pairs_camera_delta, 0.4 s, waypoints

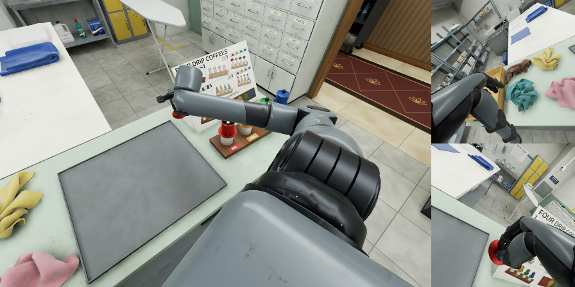R -144 -129 740, -3 61 79, -44 -72 54, 8, tips 17 36 123, 25 60 124, 6 61 124, -14 42 56. L -586 350 95, 1 64 77, 89 35 -30, 96, tips 17 13 122, 29 -106 123, 6 -107 125, -18 -107 121. Base. Head -52 50. Camera 660, 0 -64 -77

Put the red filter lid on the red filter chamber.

R: position x=+93 y=-1 z=-41 rotation rx=-0.3 ry=+2.8 rz=+2.5 grip=-8 thumb thumb_x=+1 thumb_y=+9 thumb_z=-3 index index_x=+0 index_y=-6 index_z=-2 middle middle_x=+0 middle_y=-5 middle_z=-2 ring ring_x=+0 ring_y=+0 ring_z=+1 | base forward=+0 left=+0 turn_left=+0.0
